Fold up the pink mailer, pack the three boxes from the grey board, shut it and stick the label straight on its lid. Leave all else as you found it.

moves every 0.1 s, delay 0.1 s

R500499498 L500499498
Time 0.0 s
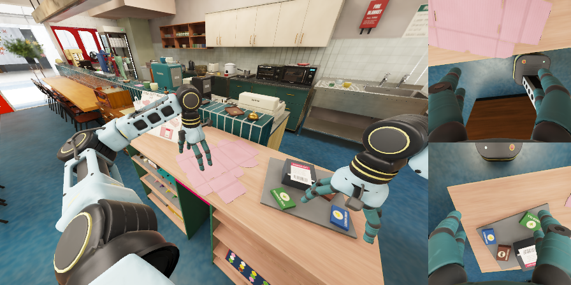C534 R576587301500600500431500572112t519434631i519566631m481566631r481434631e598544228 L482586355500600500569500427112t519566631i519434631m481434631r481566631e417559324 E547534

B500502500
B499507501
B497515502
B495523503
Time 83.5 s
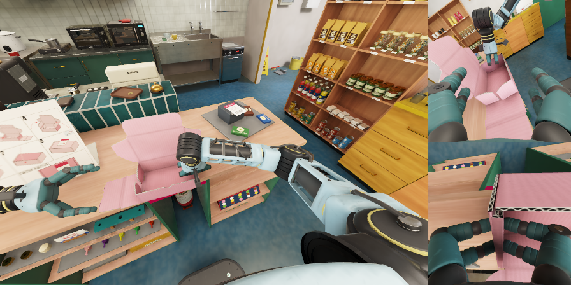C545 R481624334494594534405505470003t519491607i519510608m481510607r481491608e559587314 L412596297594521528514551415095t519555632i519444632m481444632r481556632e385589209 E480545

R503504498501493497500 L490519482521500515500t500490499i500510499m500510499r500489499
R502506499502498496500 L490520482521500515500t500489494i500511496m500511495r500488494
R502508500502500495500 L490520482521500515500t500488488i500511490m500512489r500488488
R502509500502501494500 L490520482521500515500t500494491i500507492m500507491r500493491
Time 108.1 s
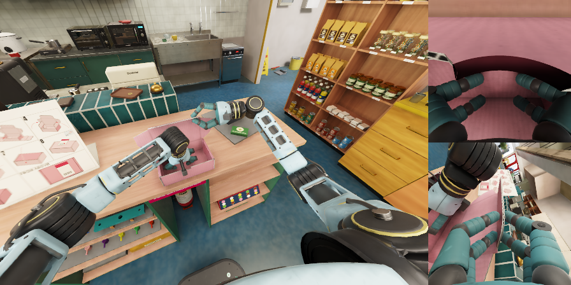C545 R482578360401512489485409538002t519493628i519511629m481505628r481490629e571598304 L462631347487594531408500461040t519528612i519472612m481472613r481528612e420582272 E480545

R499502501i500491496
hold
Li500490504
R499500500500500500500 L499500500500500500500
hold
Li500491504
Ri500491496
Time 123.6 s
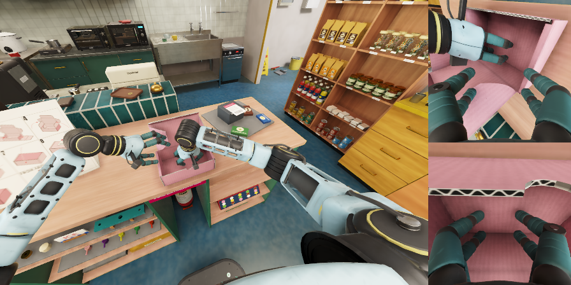C545 R472626351486594531409500458045t519470631i519531631m481531631r481469631e552588314 L447602339553568550440572465073t518544631i519455631m481453631r481545631e393590244 E480545

R501505498500501500500 L495498459497502503500t500493491i500511487m500512488r500489487
R503496496500502500500 L497494465494504509500t500486483i500514484m500516484r500486483
R505483492500503501500 L499490470490505515500t500486483i500514483m500515484r500486483
R508467489500502502500 L500488473488506518500t500498499i500504499m500505499r500496499
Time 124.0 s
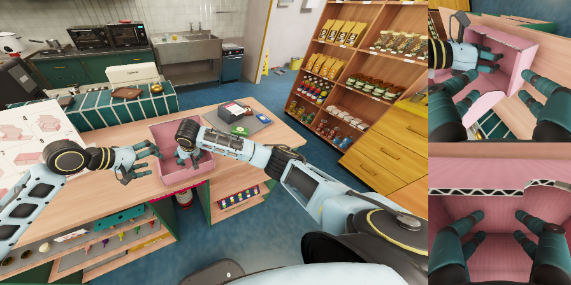C545 R472626350486594530409500458046t519470631i519532632m481531631r481469631e553588314 L446601326552571548438570464056t518536623i519464623m481463623r481536623e387588235 E480545

R511453486500501503500t499499500i500498499 L493487472488505517500t500500498i500503496m500503496r500497496
R513445483499499505500i500494499 L481489470488503512500t500497498i500504498m500505498r500496498
R516446477495499503500e510482508 L465491469489499505500t500489492i500514492m500514492r500486492
R520454468490499498500i500496499e511474511 L451494468490496499500t500500499i500500499m500500499r500500499
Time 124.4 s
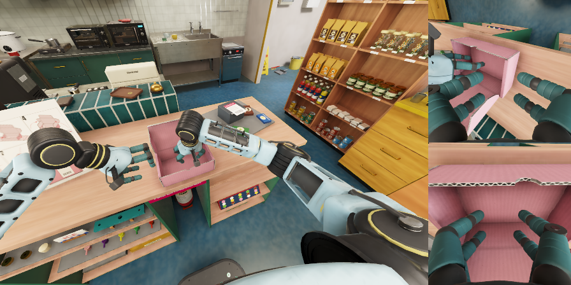C545 R475614346484594530408497460050t519469631i519535632m481531631r481469631e555585315 L444598317540584536425553460043t518530616i519471616m481471616r481529616e385582237 E480545

R524463459486500493500e511466513 L443495467491494495500t500496497i500507495m500507495r500493495
R528470453484500490500e511461513 L438495467491493493500t500503500i500494500m500494500r500506500
R530473450482501488500e512458512 L437495467491493493500t500502499
R531474449481501487500e511457510 L437495467491493493500
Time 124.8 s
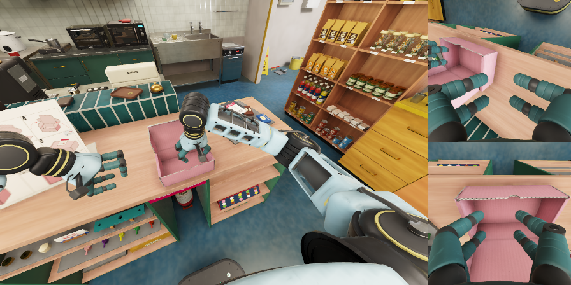C545 R482601334487597519408496460046t519469631i519531631m481531631r481469631e560576318 L427597307541586530429551451032t519525612i519477612m481477612r481522612e380576224 E480545

R527478457483501489500e509463507 L437495467492493493500
R519485472 L437495467492492493500i500499500m500499500
L437495467492492493500
R505497494497500498500 L437495467492492493500
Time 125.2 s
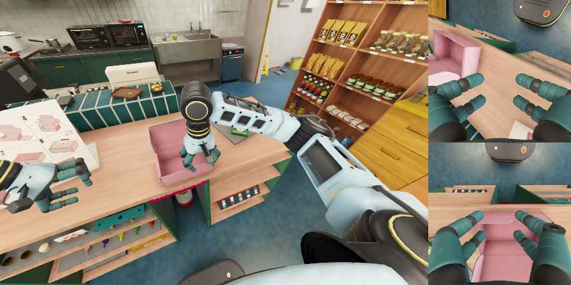C545 R490594321498600503408500461046t519469631i519531631m481531631r481469631e563565321 L407595297547585526438552441040t519528612i519472613m481472613r481528613e377568209 E480545

L448495472493494494500
L467496481495496496500
L484498490
hold
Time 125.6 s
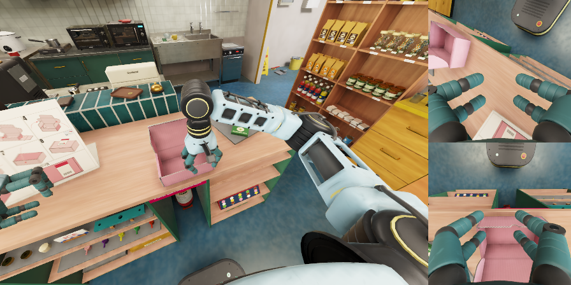C545 R491593319500600500408500461046t519469631i519531631m481531631r481469631e563564321 L389594288551583523447551433040t519528612i519472613m481472613r481528613e377560201 E480545

hold
hold
hold
hold
hold
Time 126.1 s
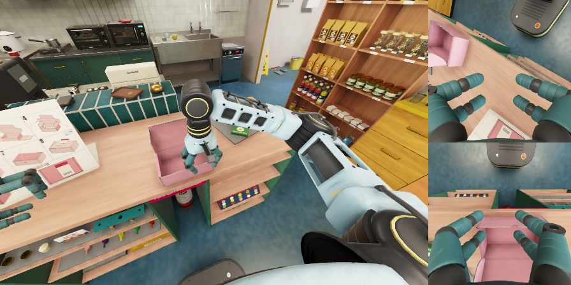C545 R491593319500600500408500461046t519469631i519531631m481531631r481469631e563564321 L388594287551583522447551432040t519528612i519472613m481472613r481528613e377560201 E480545

R502500499 L503499499
hold
hold
R502500499
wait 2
B502498500
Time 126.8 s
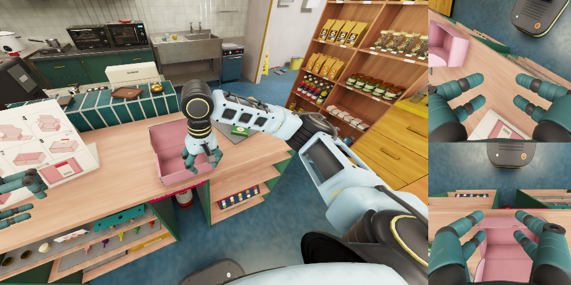C545 R491593319500600500408500461046t519469631i519531631m481531631r481469631e564564321 L389594287551583522447551432040t519528612i519472613m481472613r481528613e377560201 E480545

B507490501
B515480503
B522470504
B529461505
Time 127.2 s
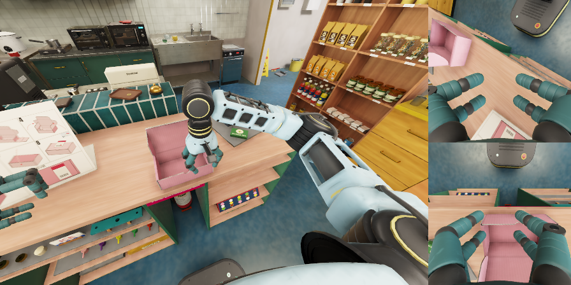C545 R492593320500600501408501461046t519469631i519531631m481531631r481469631e565564323 L389594288551583522447551432040t519528612i519472613m481472613r481528613e378560203 E480545

B533455506
B536451506
B537450506
B536452507
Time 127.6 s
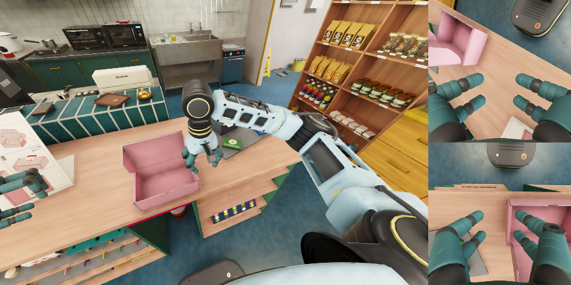C545 R492594319500600500408500461046t519469631i519531631m481531631r481469631e562564318 L389594288551583522447551432040t519528612i519472613m481472613r481528613e375560199 E480545

B533456506
B529461505
B523468504
B516478503
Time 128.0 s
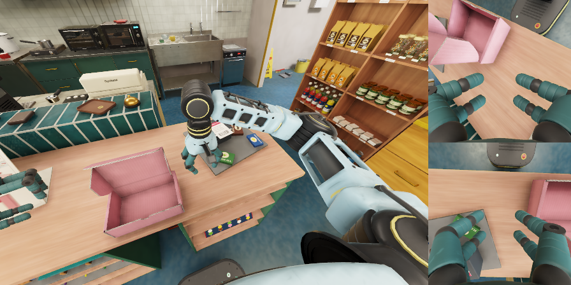C545 R491594319500600500408500461046t519469631i519531631m481531631r481469631e562564318 L389594287551583522447550432040t519528612i519472613m481472613r481528613e375559198 E480545

B509488502
hold
hold
R499499498
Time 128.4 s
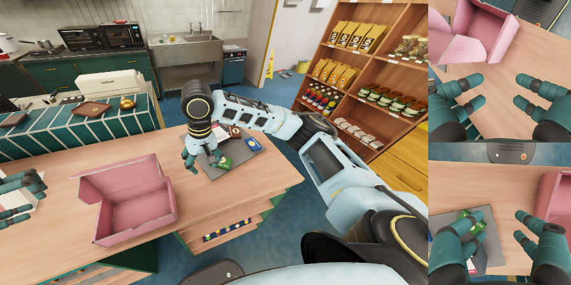C545 R491593319500600500408500461046t519469631i519531631m481531631r481469631e564564321 L389594287551583522447551432040t519528612i519472613m481472613r481528613e377559201 E480545

hold
hold
hold
hold
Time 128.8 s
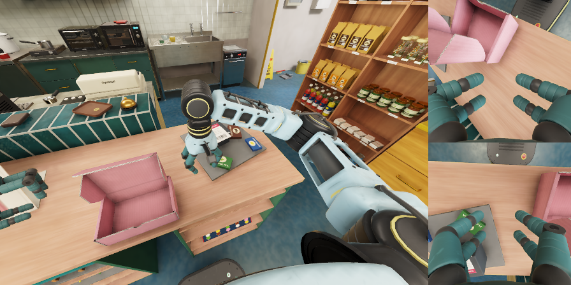C545 R491593319500600500408500461046t519469631i519531631m481531631r481469631e563564321 L389594287551583522447551432040t519528612i519472613m481472613r481528613e377560201 E480545

hold
R507507509501508500500t500494500i500506500m500506500r500494500e511495499 L500493501496496496500t500506505i500494505m500494505r500506505
R514515520501516500500t500482500i500518500m500518500r500482500e521489498 L499487503492491491500
R520522528502522500500t500472500i500529500m500529500r500471500e528489496 L499482505489488488500i500495503
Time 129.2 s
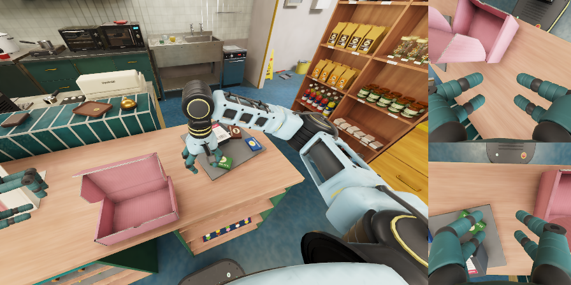C545 R492595321500600501406500465052t519465631i519534631m481534631r481466631e564564322 L389593288553582522450551430046t519531615i519469615m481469615r481531615e377560202 E480545

R522524531502525501500t500479500i500526500m500526500r500474500e527494495 L499481506488486486500i500498501m500498501r500502501
R522524531502526501500t500486499 L499480506488486486500
R522524531502526500500m500507499 L498480505488486486500
R522524531502526500500 L498480505487486486500
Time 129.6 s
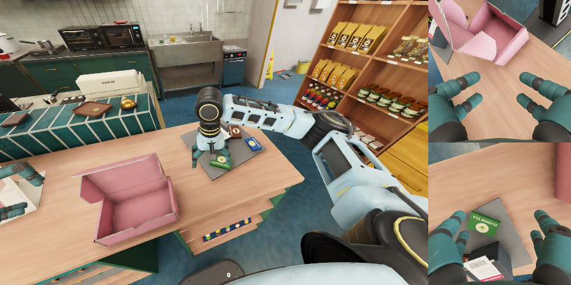C545 R499603332500600502400500495107t519439631i519562632m481562632r481438631e574562319 L388586290563575520471546416052t519534617i519466617m481466617r481534617e376566209 E480545

R522525531502525500500 L498480505487485486500
R523525532503526500500 L498480505487485486500
R521524530503524500500 L498481505488486486500
R516517521502518500500 L499486503492490490500
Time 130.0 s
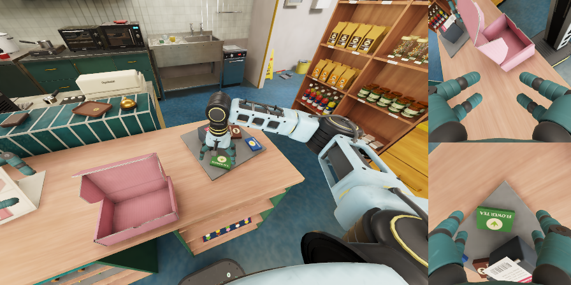C545 R505610341501600504402500520109t519438631i519563631m481562631r481437631e577564318 L387580291570569520490537408052t519534617i519466617m481466617r481534617e376567213 E480545

hold
R505503504
hold
hold
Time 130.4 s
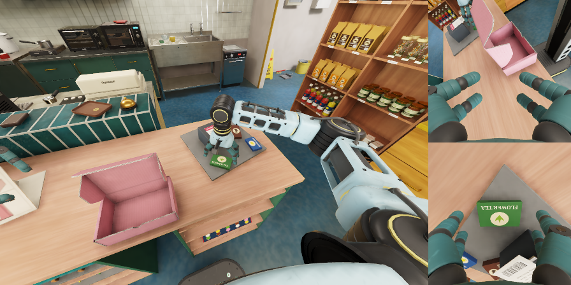C545 R508613345502600505405500532109t519438631i519563631m481562631r481437631e579565317 L386578292573565521498533406052t519534617i519466617m481466617r481534617e376567214 E480545

hold
R501515499 L500493501496496495500
R501528499500499500500t500505500i500496500m500495500r500505500 L499487503492491491500
R501533499 L498483505489488488500
R501528500t500505500i500496500 L498481505488486486500
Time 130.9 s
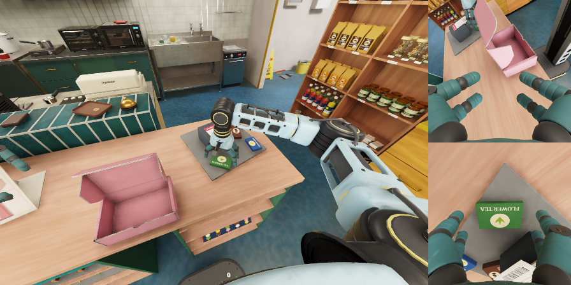C545 R508617345502600505405500531107t519439631i519562631m481561631r481438631e579566317 L386576293575563522503530405052t519534617i519466617m481466617r481534617e376567216 E480545

R501519499t500505500i500496500m500496500r500504500 L499480505488486486500
Rt500505500i500496500m500496500r500504500 L499480504488485486500
Rt500505500i500496500m500496500r500504500 L498480504488485486500
Rt500505500i500497500m500496500r500504500 L498481504488486486500
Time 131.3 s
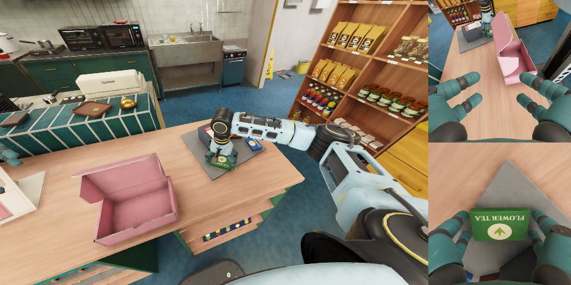C545 R508625345502600505405500531093t519447631i519556632m481555631r481445631e579569316 L385569295580553527524512404052t519534617i519466617m481466617r481534617e376567217 E480545

Rt500505500i500497500m500496500r500504500 L499486503491490490500
Rt500505500i500497500m500496500r500504500
Rt500499500i500500499m500501500r500504500
Rt500499500i500502500r500504500
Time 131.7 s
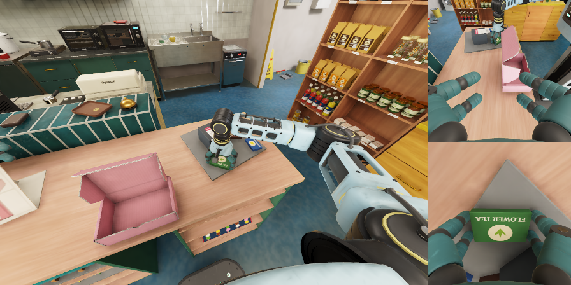C545 R508625345502600505405500531087t519451631i519554631m481553631r481449631e579569316 L384565296583547531535500406052t519534617i519466617m481466617r481534617e376566218 E480545

Rt500502500i500499500m500499500r500501500
Rt500506501i500493501m500492501r500506501
Rt500509500i500487501m500486501r500511501
Rt500511500i500484501m500484501r500515500
R501497500r500514500
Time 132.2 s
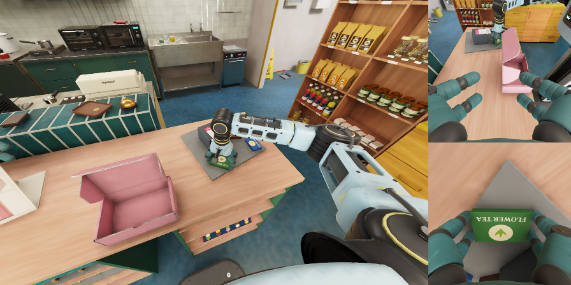C545 R508625345502600505405500531084t519452631i519553631m481552631r481451631e579569316 L384565296583547531535500406052t519534617i519466617m481466617r481534617e376566218 E480545

R501485499m500485501
R499472496500499500500
R491467482501493500500e497487504
R481467465501487500500e490488506
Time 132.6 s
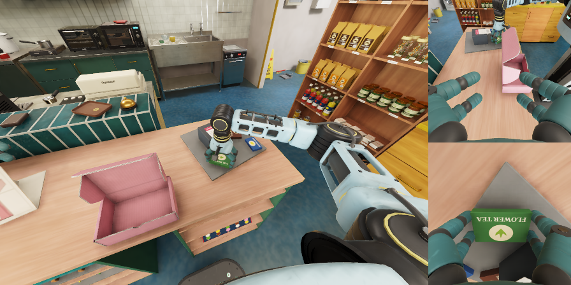C545 R508620344502600505405500530083t519453631i519552631m481552631r481452631e579568316 L384565296583547531535500406052t519534617i519466617m481466617r481534617e376566218 E480545

R473470451502481500500e485490507 L501499499
R469472444502479500500
R468475441501477500500
R467479439501477500500
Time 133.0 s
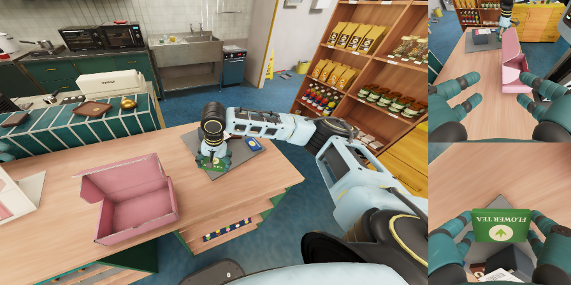C545 R499610330501600508401500511083t519453631i519552631m481552631r481452631e576565318 L384565296583547531535500406052t519534617i519466617m481466617r481534617e376566218 E480545

R467486438501476500500
R466492436501476500500
R466497436501475500500
R464499437501476501500e448492503
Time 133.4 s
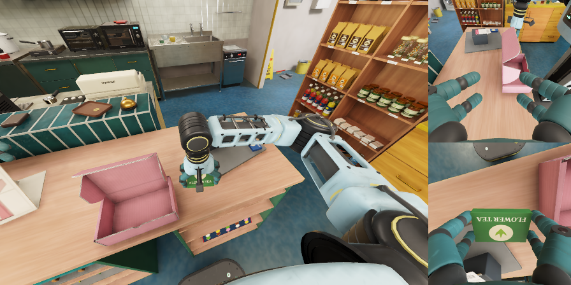C545 R488606311499600509401500485083t519453631i519552631m481552631r481452631e564564321 L384565296583547531535500406052t519534617i519466617m481466617r481534617e377566218 E480545

R456500448501482501500e444486501
R447500460500489501500e435485495
R439501470
R434502475
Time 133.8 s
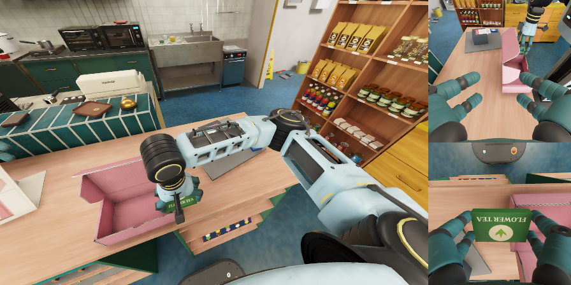C545 R473606295497599510406501466083t519453631i519552631m481552631r481452631e546561322 L384565296583547531535500406052t519534617i519466617m481466617r481534617e377566218 E480545

R433502480
R435503485
R442507496499500501500
R452513506498500501500
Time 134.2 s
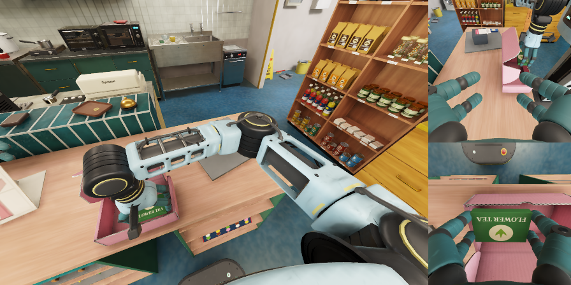C545 R452607289498600509406501466083t519453631i519552631m481552631r481452631e526559316 L385565296583547531535500406052t519534617i519466617m481466617r481534617e377566218 E480545

R468524510
R484535508499500501500
R494541504
R499542502
